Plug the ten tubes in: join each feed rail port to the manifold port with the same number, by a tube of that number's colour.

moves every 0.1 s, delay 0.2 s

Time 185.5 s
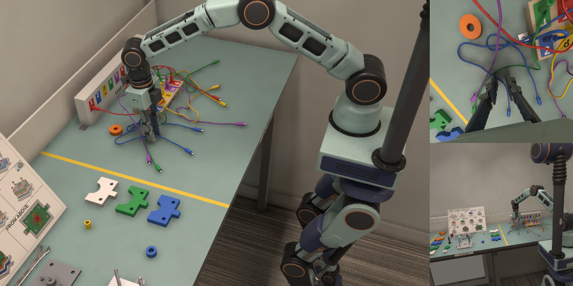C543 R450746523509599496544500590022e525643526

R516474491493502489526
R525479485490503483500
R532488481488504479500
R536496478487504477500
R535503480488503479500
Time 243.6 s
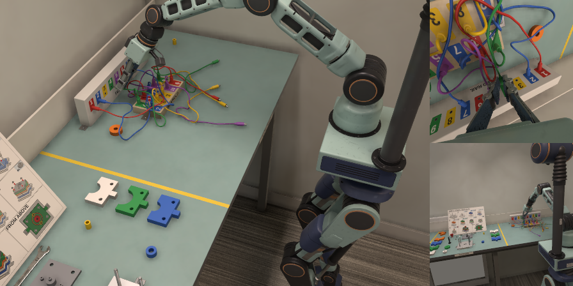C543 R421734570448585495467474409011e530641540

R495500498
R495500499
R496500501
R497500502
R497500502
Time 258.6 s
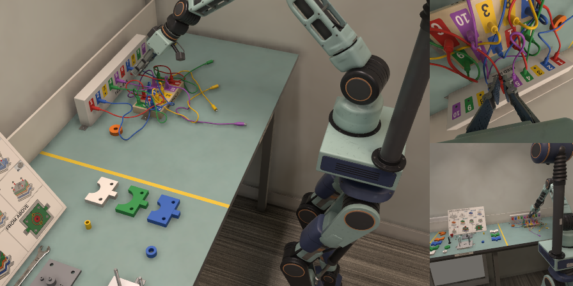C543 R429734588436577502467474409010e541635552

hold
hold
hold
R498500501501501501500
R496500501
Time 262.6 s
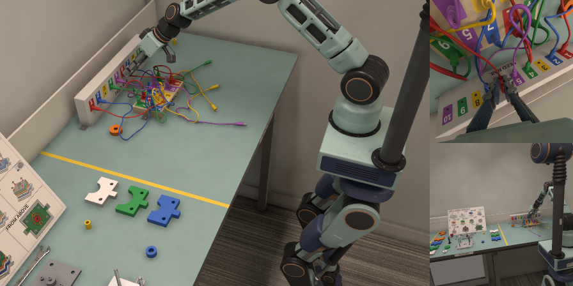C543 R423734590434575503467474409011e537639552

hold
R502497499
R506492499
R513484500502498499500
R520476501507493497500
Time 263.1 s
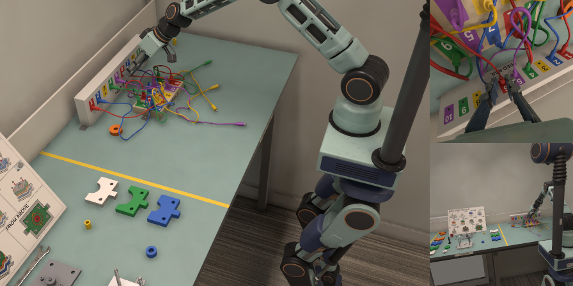C543 R425734590435576503466474409022e538637551

R522472503513486494500
R520474504519478490500
R516478506523473487500
R513480508523470486500
R512482510522469485500
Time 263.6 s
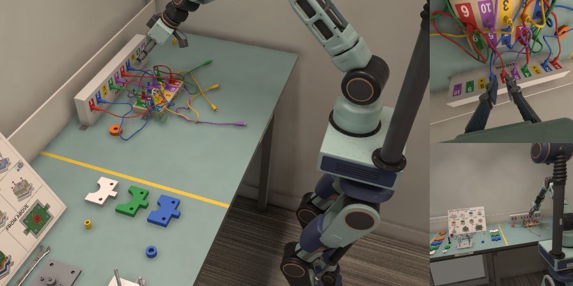C543 R435721591442581506490500400022e544628545

R511483513521468485500
R511485514520468485500
R513488515519468484500
R515493515517467484500
R516496515515466484500
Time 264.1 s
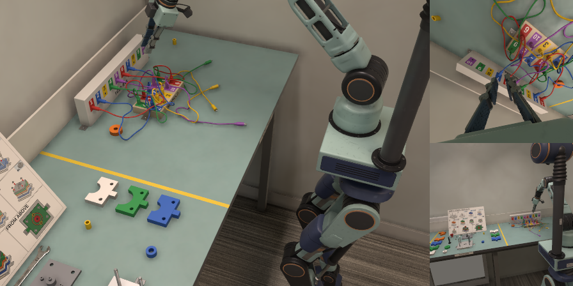C543 R442711598460591512551533421022e542630545

R517499515513466483500
R518502513513466482500
R518504512511465482500
R518505512509465482500
R518507513508465481500
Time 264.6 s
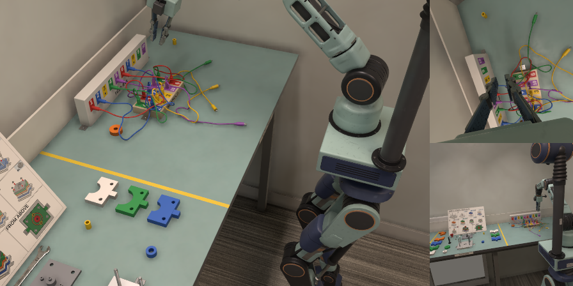C543 R451710606480596519595524480022e540634548

R517508511507465480500
R517508510505465480500
R518509510503465480500
R519510511502465479500
R518510511500466479500
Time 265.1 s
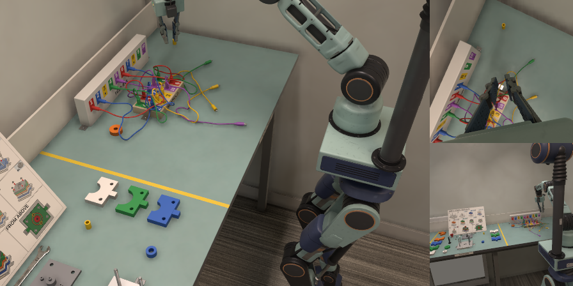C543 R461714612501597526588487546022e536640551

R517510510499466478500
R517511510497465477500
R517512509496466477500
R517512510495467477500
R517512510493467477526
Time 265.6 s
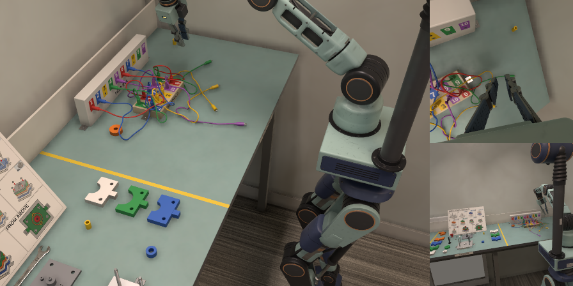C543 R470720618521593531531463588022e532648554

R516513510491468476500
R516516510490469476500
R517519510489469476500
R518522510490473478500
R518527510491480483500e499515509
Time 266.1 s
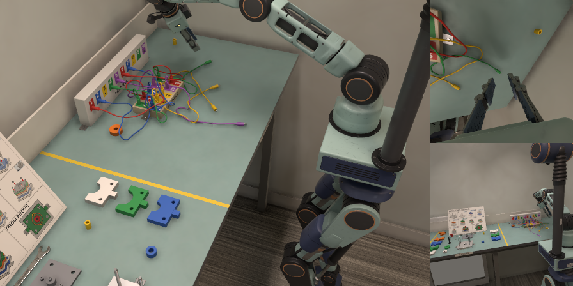C543 R479727623538585536467476591044e529656557

R513527508494488489500
R508521505
R502513501
hold
hold
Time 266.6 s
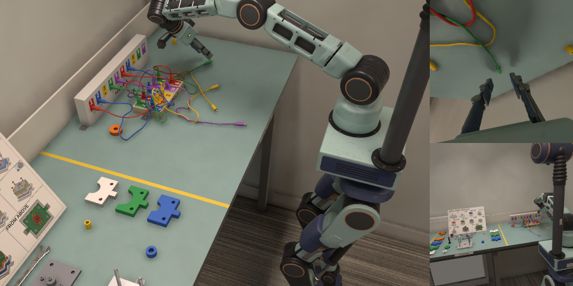C543 R486740628548579539436500577048e528663560

R500499500
hold
R501502501500499500474
R504506501
R505511501
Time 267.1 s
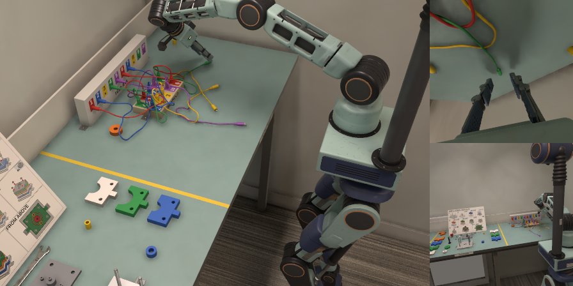C543 R486741628547579539436500577048e528663560

R503515501
R501516501500499500500
R501512501
R500506500
hold
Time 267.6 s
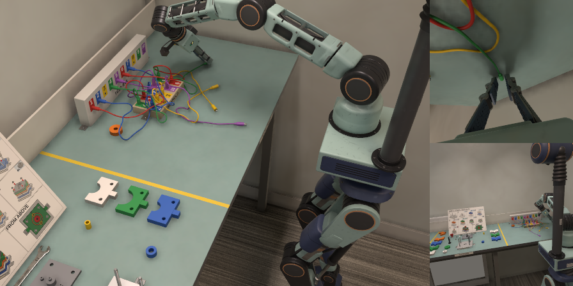C543 R488747629547579540435500576022e528664561

hold
R500501500500500500490
R500501500500500500490
R500500500500500500490
R500500500500500500485
hold
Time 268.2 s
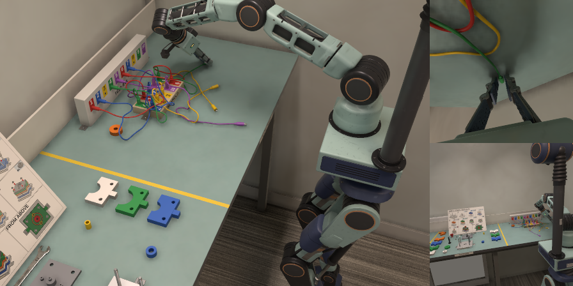C543 R488749629547579540435500576012e528664561

hold
hold
hold
hold
hold
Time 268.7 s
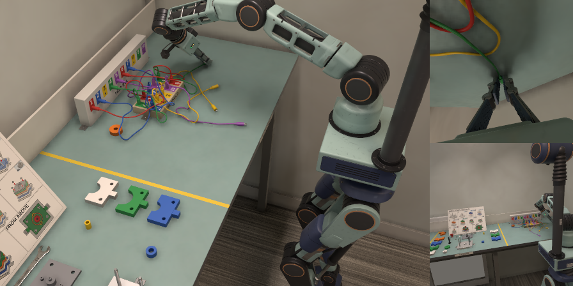C543 R488748629547579540435500576011e528664561

R500493500
R500485500
R501474498498498501500
R502465497497495501500
R505455496494488501500
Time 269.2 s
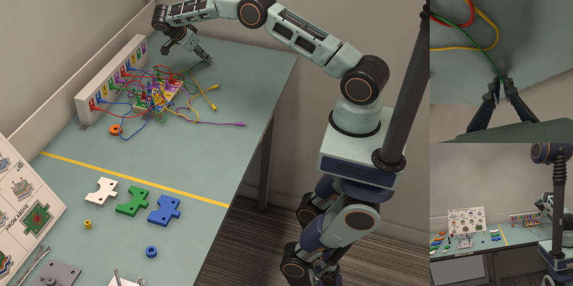C543 R488742628546579540434500575011e529660560

R507451495490480501500
R509451493489475501500
R509453493490472501500
R506454491491470502500
R500456489492470502500
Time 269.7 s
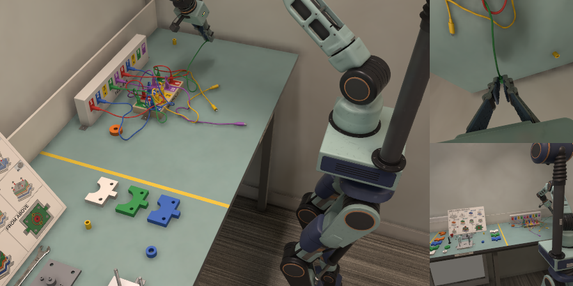C543 R492717625528586542410508544011e547632556

R486465486494470501500
R470479486496469501500
R460494487498468501500
R458505489500468501500e502502506
R458512490502468501500e500504508
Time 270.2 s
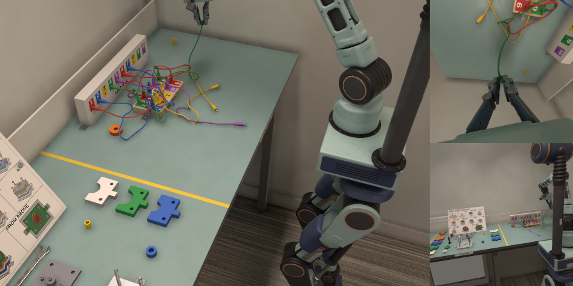C543 R481701618501591542401507485011e560621553

R459516491504469502500e499505508
R459519492506469502500e498506508
R460522493507469502500e496507509
R462525494509470502500
R465529495510470502500
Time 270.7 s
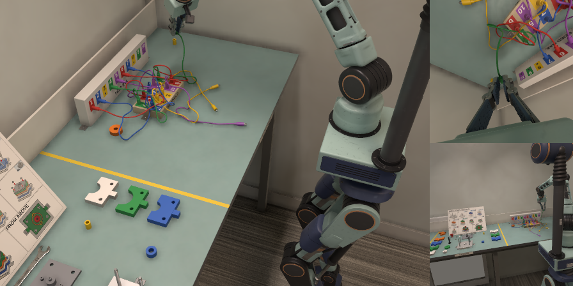C543 R459710613473587542426510433011e558625557

R470537498512471502500
R477542502512476502500
R479541504509482502500
R479534506505490501500
R482521507502496501500
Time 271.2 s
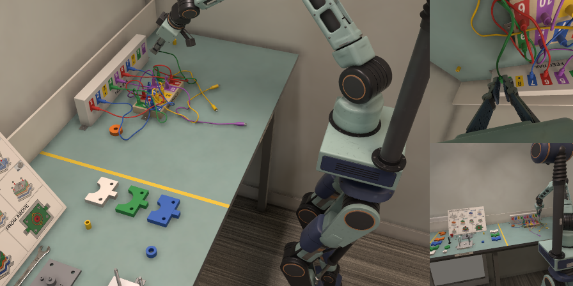C543 R443729612451577541464524410011e551632562

R487510506
R494502504
R498501502
hold
hold
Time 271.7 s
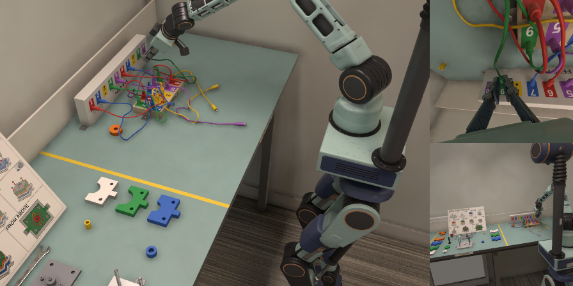C543 R437735615449576540467526409011e546639564

R499500501501499502500
R497500501502498504500
R497500501
R497500501
R497500502
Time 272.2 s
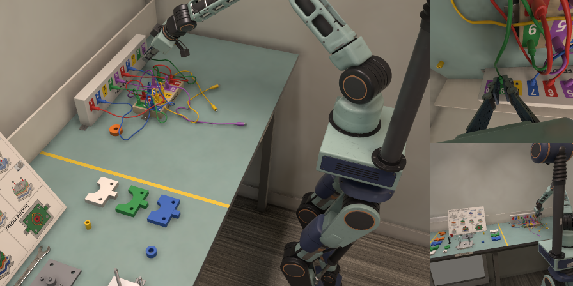C543 R436735615446573541467526409011e546638563

R497500501
R496500501500500501500
R495499501
R495499501
R495499501501499502500
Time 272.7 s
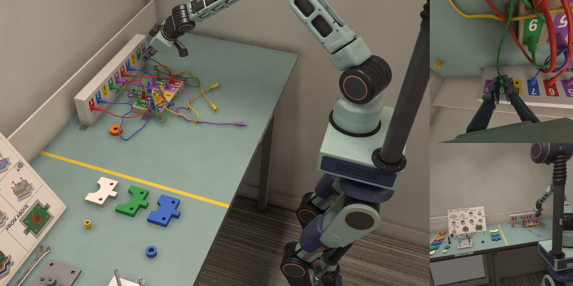C543 R435735616446573541467526409011e545640564

R496499501501499502500
hold
hold
R491498502
R486497503501499502500
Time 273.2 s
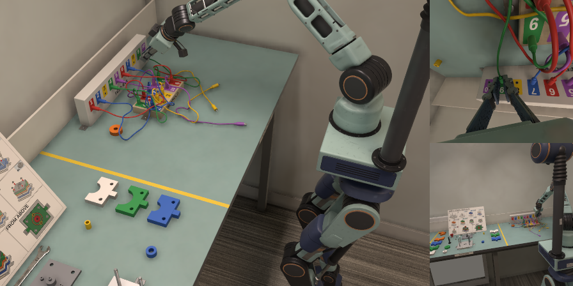C543 R435735616445573541467526409011e545640563

R484496504501499504500
R483496504
hold
R484497503501498504500
R485497504
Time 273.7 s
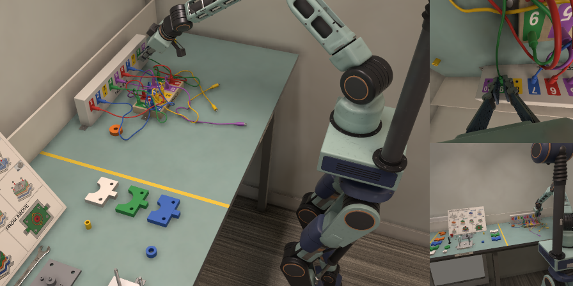C543 R433735616446573541467526409011e544642564

R485498504
hold
R484499504
hold
R485499504
R489499502501499502500
R494499501500499501500
R498500500500499501500
